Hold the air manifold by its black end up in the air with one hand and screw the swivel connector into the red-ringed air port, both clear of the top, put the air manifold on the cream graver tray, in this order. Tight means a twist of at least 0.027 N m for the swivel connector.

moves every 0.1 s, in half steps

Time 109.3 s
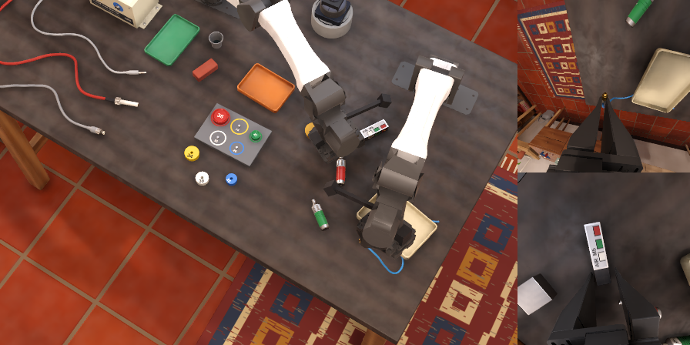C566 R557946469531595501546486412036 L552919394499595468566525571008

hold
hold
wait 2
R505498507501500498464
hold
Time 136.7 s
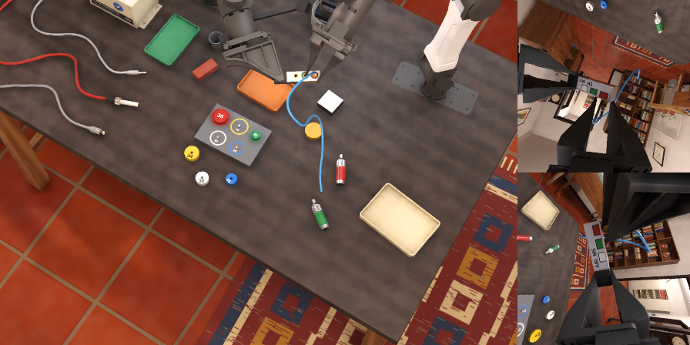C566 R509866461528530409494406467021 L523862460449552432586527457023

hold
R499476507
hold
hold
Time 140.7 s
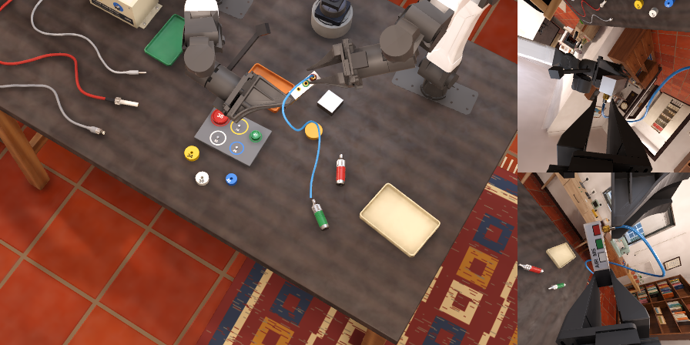C566 R514871452582516444494406465021 L522859461403523492518542411023

R473466545499578524500 L507500495507402455500
R478472544500576523500 L509506495507404455500
R482478542502570520500 L508508496505412458500
R484478536500558516500 L507508501503428467500
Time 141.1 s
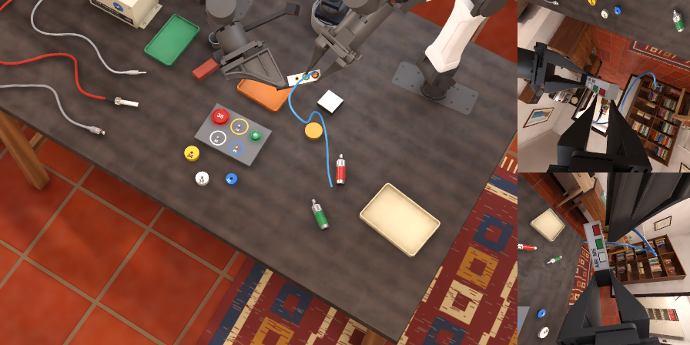C566 R510867459542527413494406467021 L523860460436550442576532443023

R488474529497544510500 L505510507501448476500
R492470519495530506500 L502508507500466484500
R497470513
R500474510
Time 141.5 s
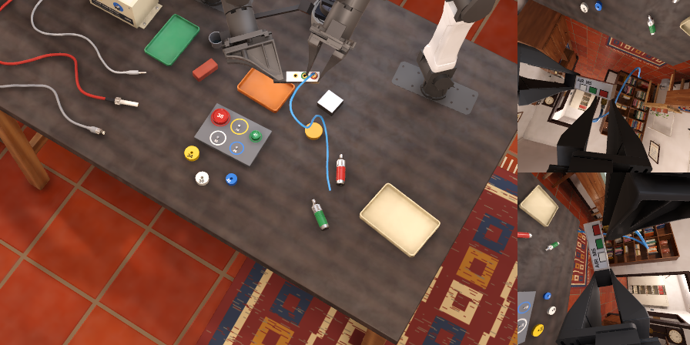C566 R509867461525531408495406467021 L523862460453554431588525459023

hold
hold
hold
L499500502501498498477
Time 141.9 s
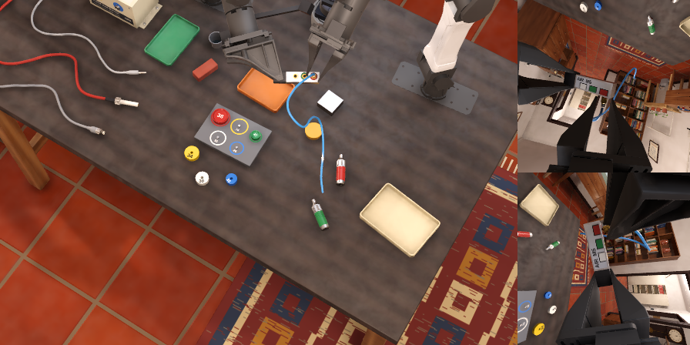C566 R509867462525531408495406467021 L523862460453554431588525459023

hold
hold
L499500502500500500500
R501470506492500494500
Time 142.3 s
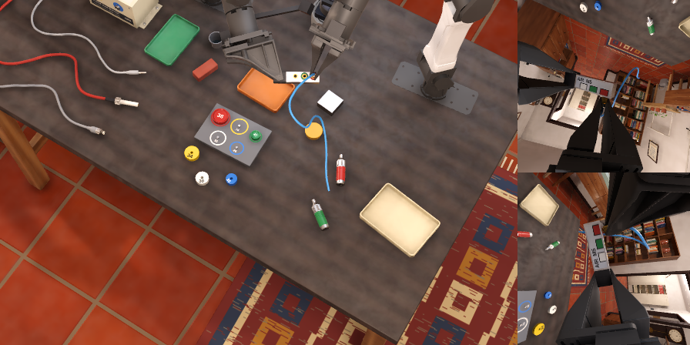C566 R509867461525531408495406467021 L523862460453555431588525460008

R501476498491492493500 L500498500499510504500
R503482487490480490500 L500496500497524513500
R510486475490458484500 L498496503496552525500
R517488462487438477500 L498498503493574535500
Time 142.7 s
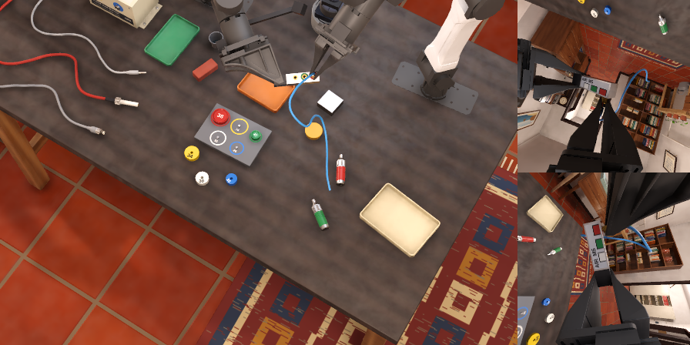C566 R509869459539529413495406466021 L523862460437550441577530444008

R523488457488420470500 L493496505491596547500
R528484458487410465500 L490490510490610555500
R532480462488406460500 L490486510490614558500
R533478470488412463500 L491490508492610555500
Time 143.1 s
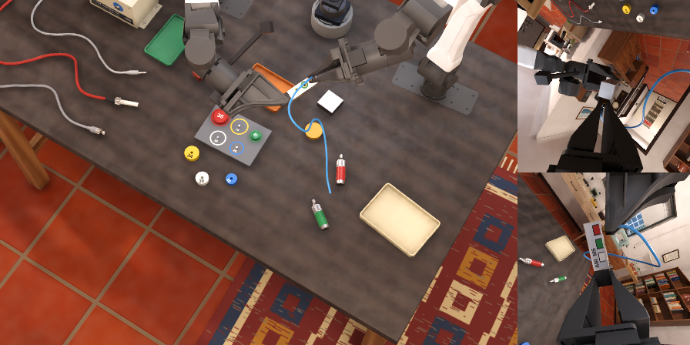C566 R513872452580517443495406466021 L522862461404525490520541411008

R535478484489426471500 L499496507495588545500
R533484493492444478500 L502502504498566532510
R526488500494464488500 L503506500499540517500
hold
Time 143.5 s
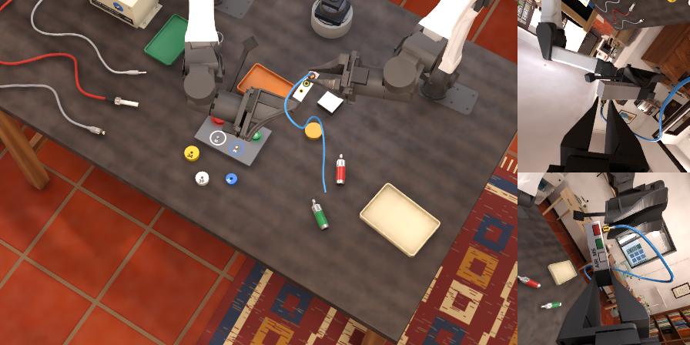C566 R518871450595505469494406467021 L522861462404507526479538410018

R509490502
hold
R498494503500502500500 L501496496500494497500
R489494504500512503500 L501480498499484494505
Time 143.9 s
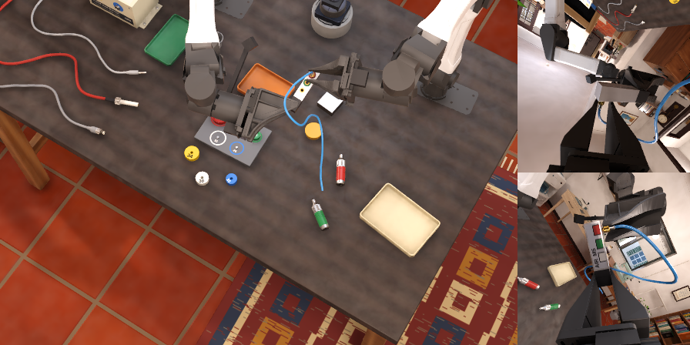C566 R518871450595505468494406467021 L522861462404508526479540411023

R484492510501528508500 L501476498501464486500
R478484521502544514500 L503472500502444478500
R474472533500558520500 L505478504503428470500
R472464539497568523500 L506484502504414462500
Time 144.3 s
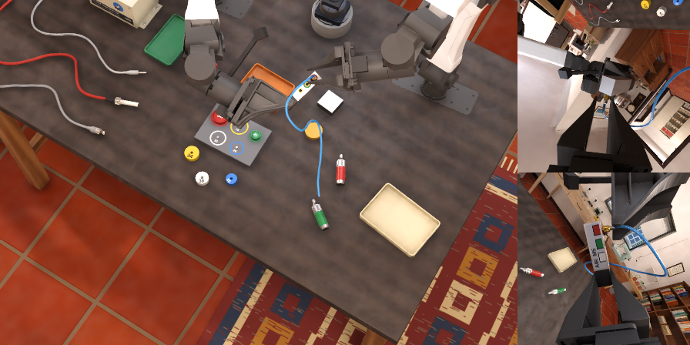C566 R515871452582515445494406466021 L522859461403523493516542411023

R469466542497576526500 L507494495506404457500
R475470544499578524500 L506504492507402455500
R481476544501574521500 L509506495506406457500
R483478540501568518500 L507508498505416461500
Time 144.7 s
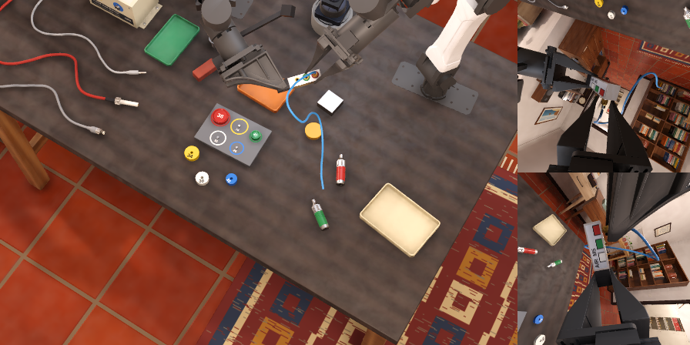C566 R511867458548526416494406468021 L522860460430547446570534438023

R484476533499554514500 L506508502503434470500
R489470527498540509500 L505510507502454478500
R494468518495524503500 L504508508500474487500
hold
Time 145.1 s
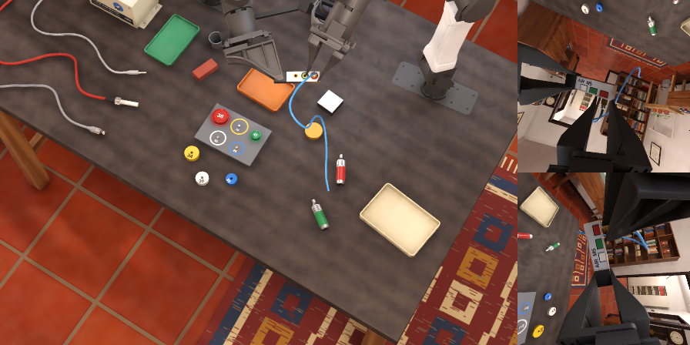C566 R509866461526530408494406467021 L523862461452555431588525459023

L499500502
hold
hold
hold
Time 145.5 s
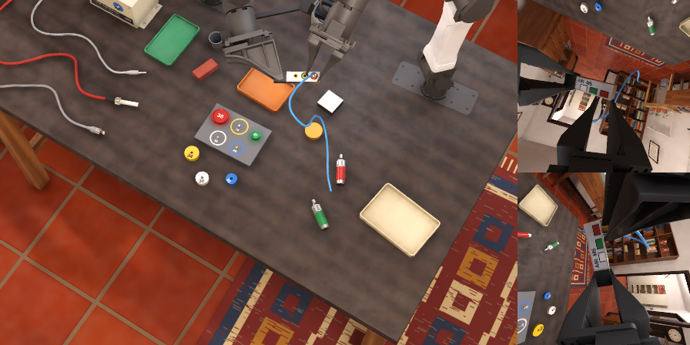C566 R509866461525530408494406467021 L523862461453555431588525459023

L499500502500498500477
hold
hold
hold
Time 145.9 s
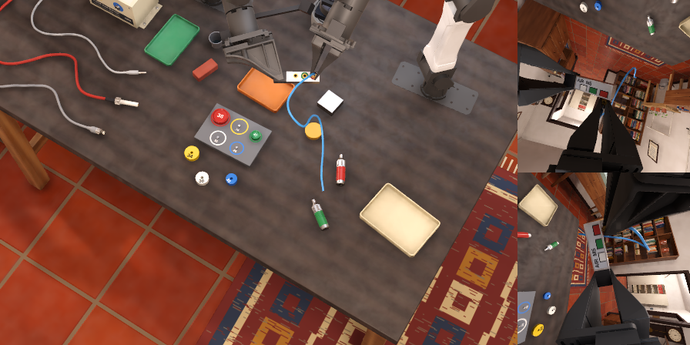C566 R509866461525530408494406467021 L523862461453555431588525460008

R500476503494498495500 L497500500502504501500
R499484494493488492500 L498496499499516507500
R504490482491472488500 L498494499496534518500
R513492470489448481500 L499494502494560531500
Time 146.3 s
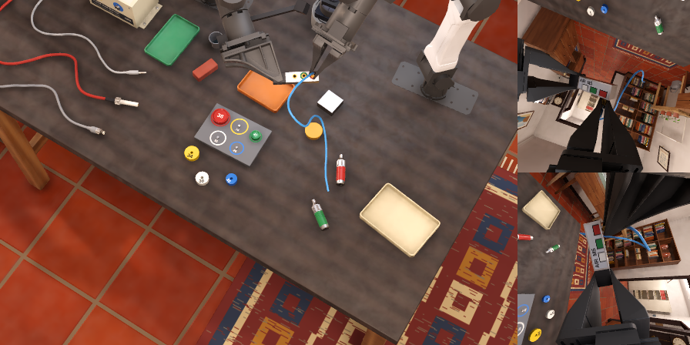C566 R508867460533529410495406467021 L523862460442552437581528449008

R521492460489428476500 L496494502492584542500
R526490457489414469500 L492490507490604551500
R529486459488406463500 L490484510488614557500
R533480468488408463500 L490486510490612558500
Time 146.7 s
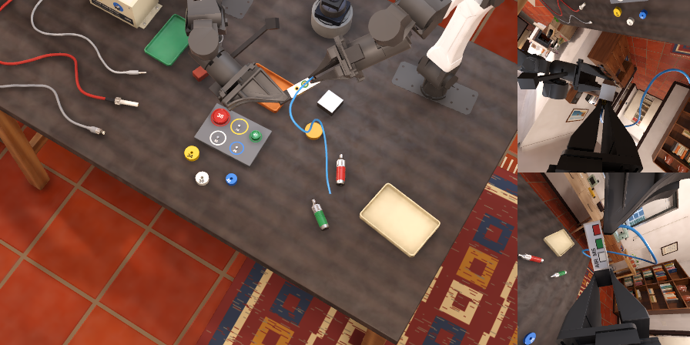C566 R512872453570522432496406465021 L523863461410535474539539417007

R536478477489416466500 L495488506494602553500
R535480487491432473500 L501494506498580542500
R531486496492450481500 L502500501499554527510
L501504498500528516500
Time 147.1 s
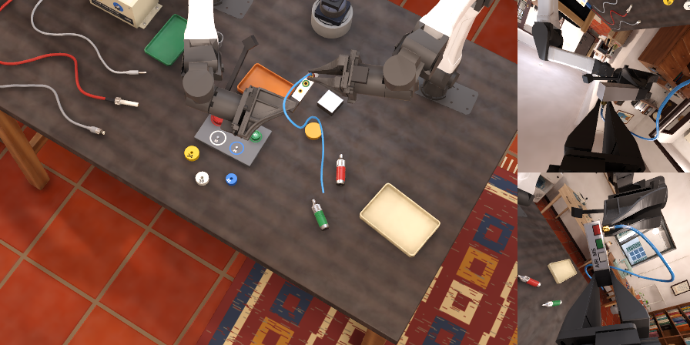C566 R518871450594506467494406466021 L522861463403508524481539410018

L501506496501512506500
R507492501
R504494501498498499500 L499504494502498497500
R495494503500506503500 L500488497501490496500
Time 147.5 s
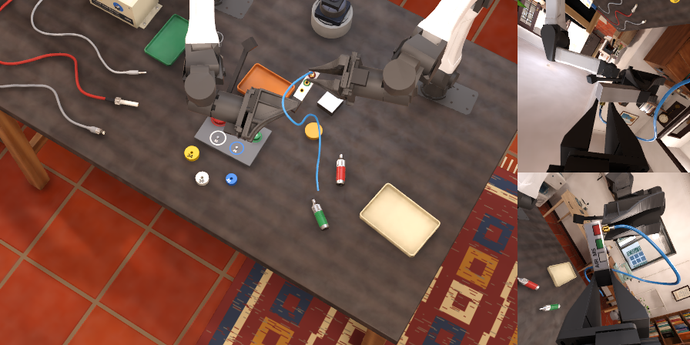C566 R518870450595505469494406467021 L522861463404507527478538410017

R487492507501518506500 L501476496500476490505
R482488516501534511500 L502474497501456483500
R477478525499550517500 L504476501503438474500
R473468535497564523500 L506480502503422467500
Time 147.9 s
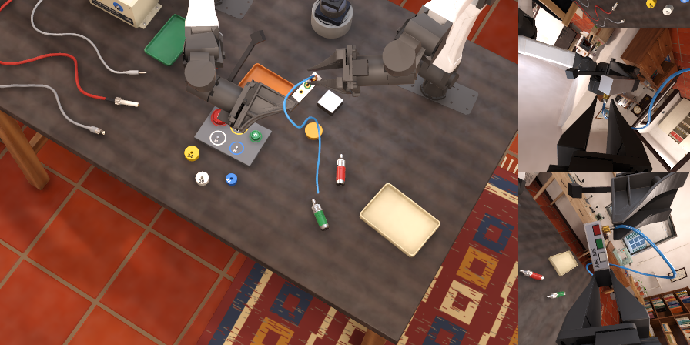C566 R515872451586514450495406465021 L522859461402520500508542410022

R472464539496572525500 L505486497505410461500
R474466543499576524500 L506498492507404455500
R480472545500576523500 L508504493507404455500
R481476544502570520500 L508506496507410459500
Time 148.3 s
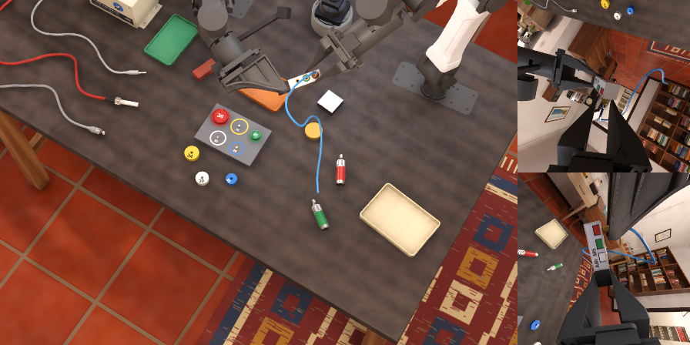C566 R511867457553525419494405468021 L522860460424544452564536432022

R482478539500562516500 L506508499504424465500
R487474530499548512500 L505510504503442474500
R493470522495532506500 L503508505501462483500
R496472515494518501500 L501504506500480490500
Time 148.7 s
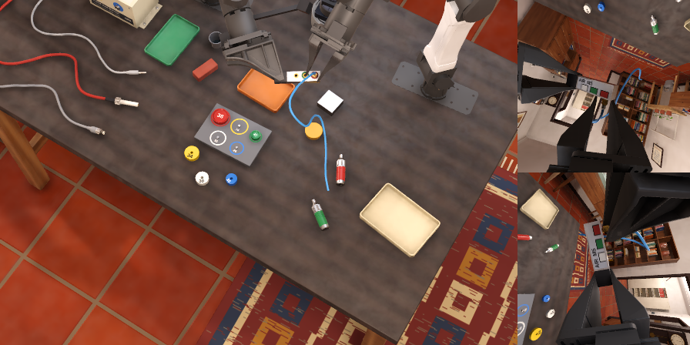C566 R509866461527530408494406468021 L523861460451554432587526458022

hold
L499500502
hold
hold
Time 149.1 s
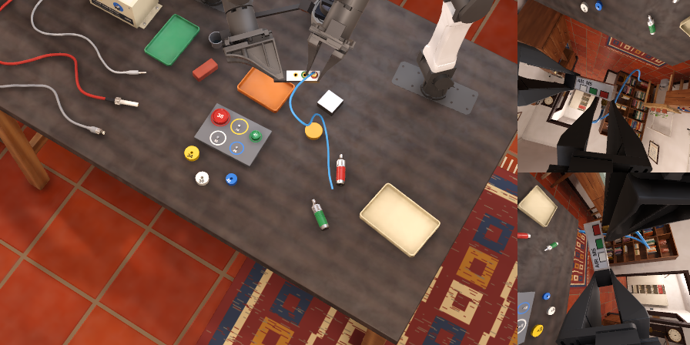C566 R509866461525530408494406468021 L523861460453555431588525459022

hold
hold
L499502502500498500477
hold
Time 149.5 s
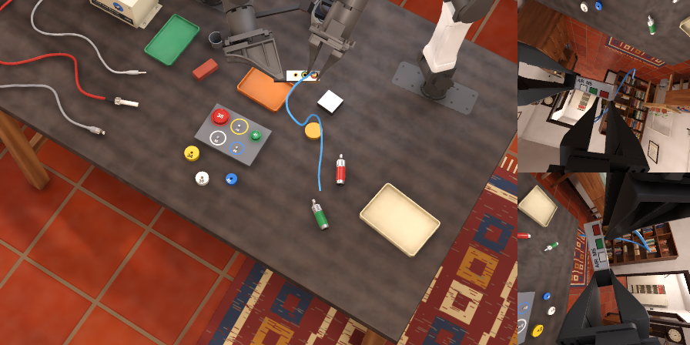C566 R509866461525530408494406468021 L523861460453555431588525460018

hold
L499502502
R502484501494496495500 L499500502499506502500
R502494491495486493500 L500496500498518509500
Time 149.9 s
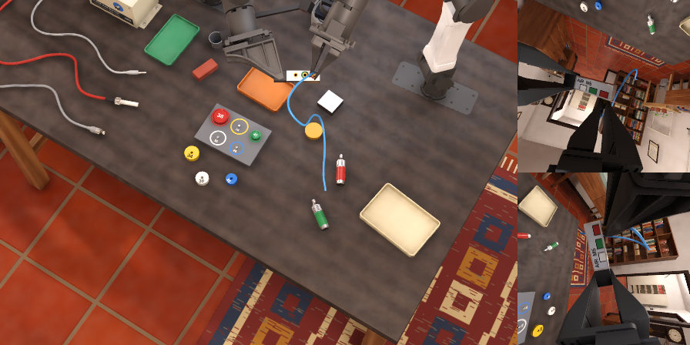C566 R509866461526530408494406468021 L523861460452554431588525459008

R506498479491468488500 L499492502497540520500
R513496467489444481500 L498492503494566533500
R519496459490426474500 L495494503491588544500
R523494457489412469500 L491490508488606554500
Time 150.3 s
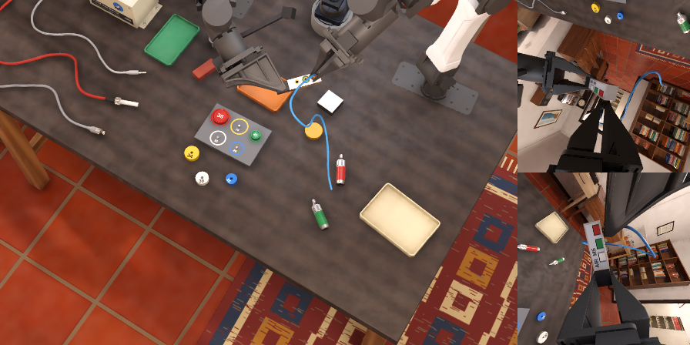C566 R511870456556526421496406466021 L523863460421544456560536428008

R529486459488408463500 L491486508489614560500
R533480468488410463500 L493486509490610558500
R533480478489420469500 L499490507494596549500
R531484489490438477500 L502498504497572536500
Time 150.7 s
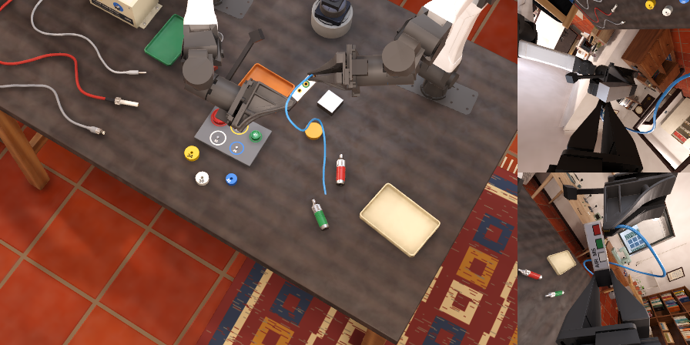C566 R516871450590510458494406466021 L522861462402514512495540409008

R525488497492456484500 L503504500500548523510
L502508497501524511500
L501508496502510504500
hold
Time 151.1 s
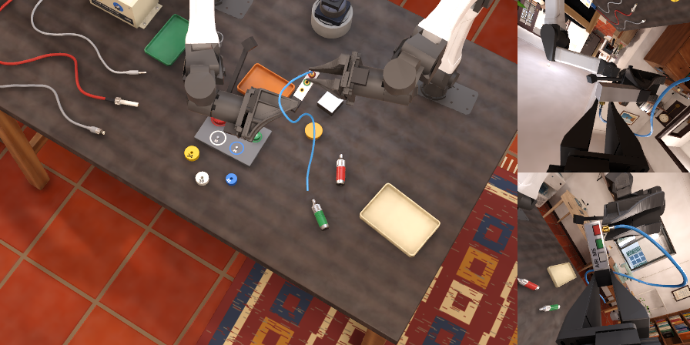C566 R518870450595504469494406467021 L522861463404507527477538410018

R502494501499500502500 L499502494502496497500
R495496503499508504500 L502488497502488494500
R487492507501522508500 L502478497501472488505
R481484518500538513500 L502472497502452481500
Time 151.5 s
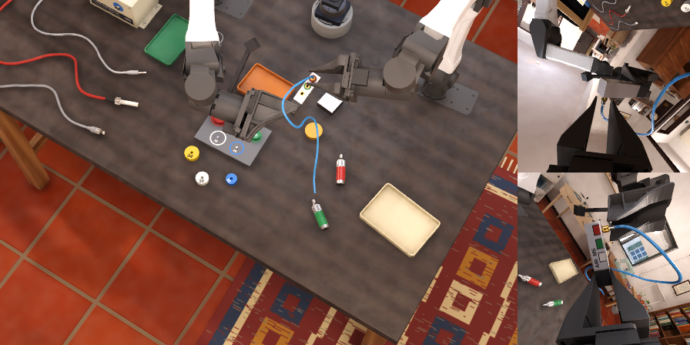C566 R517872449592509463495406465021 L522861461402512518489541410023

R477472530499552517500 L504472501501434473500
R473464537496564522500 L506476502504418465500
R471464541496574525500 L508486496507408459500
R474468543499578524500 L506496492507402455500
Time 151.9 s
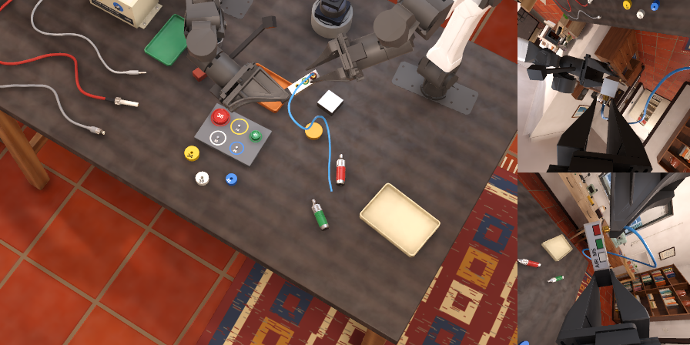C566 R512868454569520431494406467021 L522859461410533473540541418023

R480474545501576524500 L509504492507404455500
R482478542502570520500 L508504496505412458500
R484478536500560516500 L508506499503428467500
R488474529497544510500 L506508505501448476500
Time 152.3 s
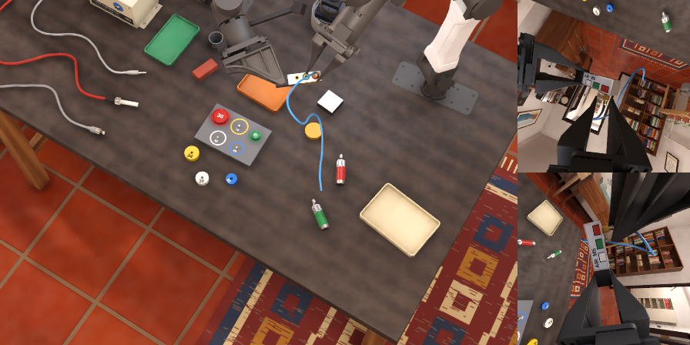C566 R510867460534529411494406467021 L523860460443552436582529450023

R493470522495528506500 L502508507501466486500
R496472515494514501500 L501504506501482493500
L499502502
R501478508494502495500
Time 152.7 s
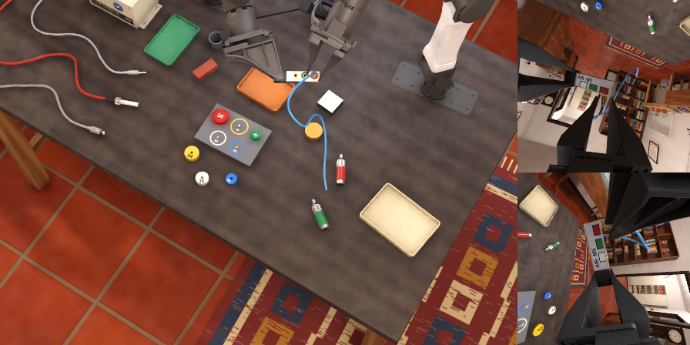C566 R509866462525530408494406467021 L523861460452555431588525459023

R502476507 L499500502
hold
hold
L498500499500498497477
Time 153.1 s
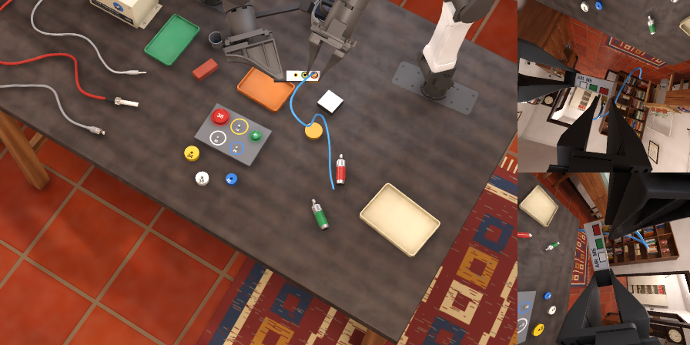C566 R509866462525530408494406467021 L523861460453555431588525459022

hold
hold
hold
L500500500500500500500
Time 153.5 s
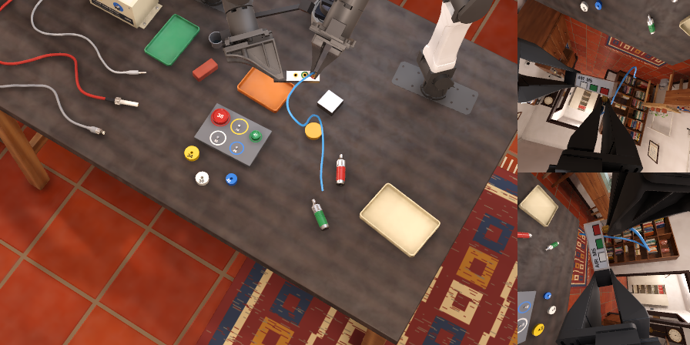C566 R509866462525530408494406467021 L523861460453555431588525460007

R501486496492492494500 L500500500498510506500
R502494484492478491500 L500498500496526515500
R511494473490456484500 L499498504495554526500
R518492461489434476500 L496498505493578538500
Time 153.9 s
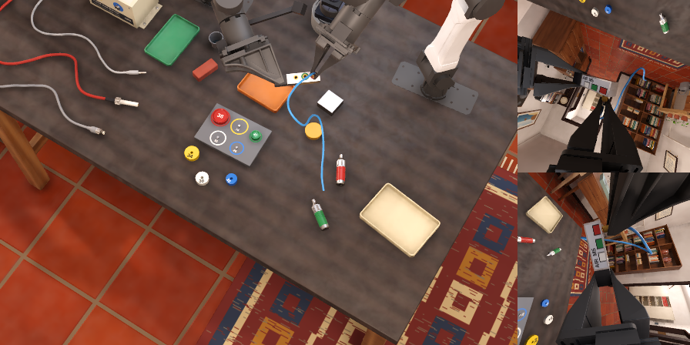C566 R509868459540528413495406467021 L524861460436550441576531443007

R525490456489418469500 L492496507490600548500
R527486455490408464500 L490490510488612557500
R531480463488408463500 L490490510488614557500
R534478473489414466500 L493496509492606552500
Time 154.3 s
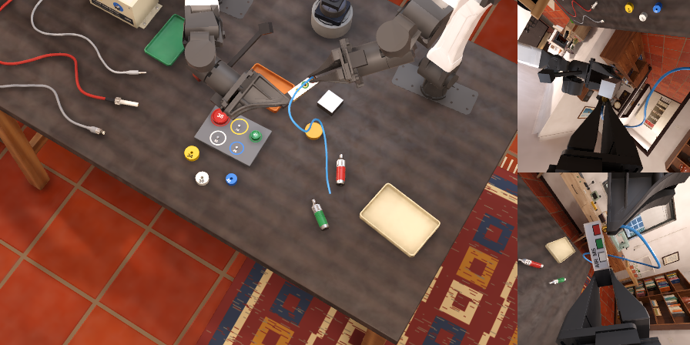C566 R514872451582516444495406466021 L522862461403524492517541410007

R534480486491430473500 L499500507495586542500
R532484495494446478500 L502504504498562529510
R524486499497468488500 L503508500499536517500
hold
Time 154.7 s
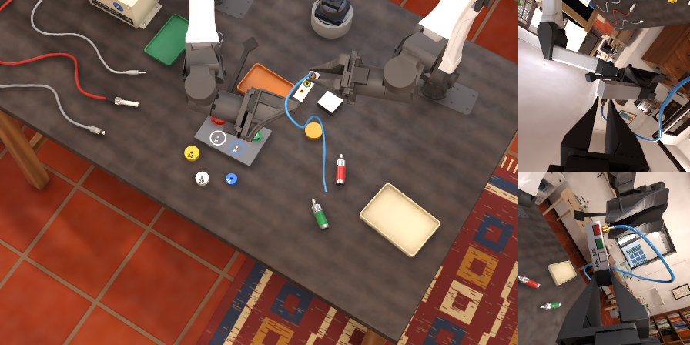C566 R518871450595505469495406467021 L522861463404507526479539410017

R509488502498492496500 L499510494502506501500
R504492501500496497500 L498506493
R496494502500504500500 L499492494501492496500
R488494506502514504500 L501476498499482492505
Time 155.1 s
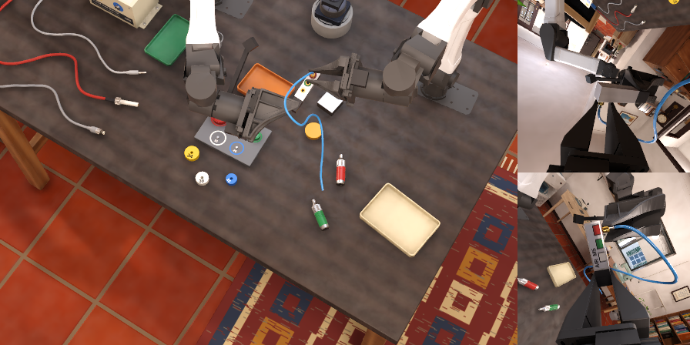C566 R518871450595505468494406468021 L522861462404508525480540411022

R482492514503530510500 L502472497500462484500
R477482523500546516500 L503472500501444476500
R472470532498560522500 L505478504503426470500
R470462538496570525500 L507484501504412462500
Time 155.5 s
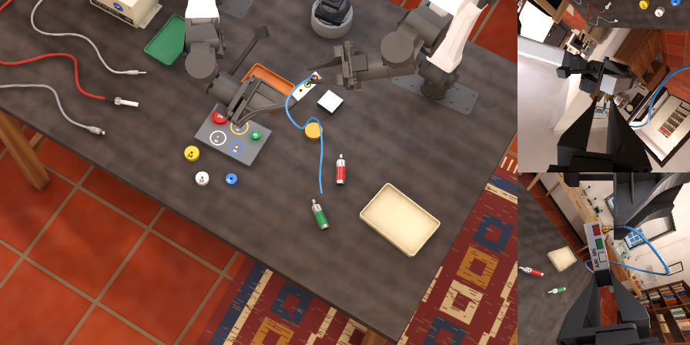C566 R515871452581516444495406466021 L522859461403524492518542411022

R471464543499576524500 L507494495508404458500
R477470545500578523500 L507502491507402455500
R481476544501574521500 L508504493506408457500
R482478539501566518500 L508504499504418462500
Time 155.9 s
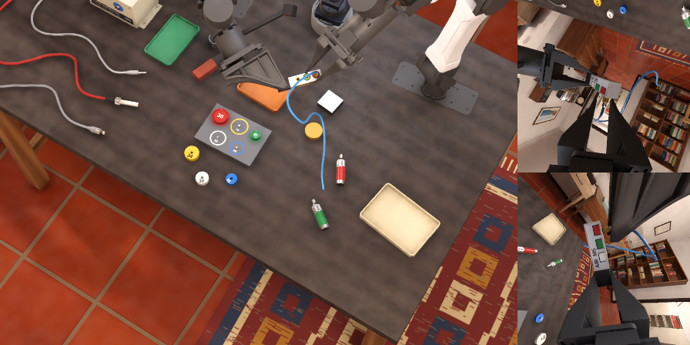C566 R511867458546526415494406468021 L522859460431547446571534439022

R485476532500552513500 L508506503502438471500
R489472527497538508500 L505508507500456480500
R494472518 L501506506501476488500
R497476513 L500504503499488494500
